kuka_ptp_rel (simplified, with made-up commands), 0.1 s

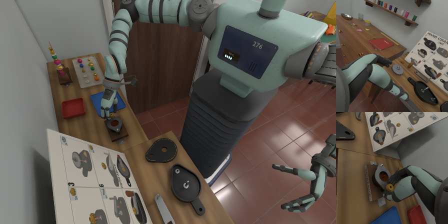R joints 60 74 -70 107 72 -47 48, 509 -261 59, -2 -1 -100, 92 40 -2, 25, tips 12 20 104, 20 58 105, 6 58 105. L joints -51 83 20 144 1 -31 172, 339 322 154, 54 -71 -45, -72 -67 19, 81, tips 13 10 103, 18 -89 104, 3 -89 105. Torso joints 273. Base. Camera 682 184 601, -50 -42 -76, -71 70 8

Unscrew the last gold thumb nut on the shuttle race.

R: PTP_REL {A1 0.07, A2 -2.13, A3 0.65, A4 1.22, A5 -1.55, A6 -10.68, A7 16.22}
R: GRIP(24.9)
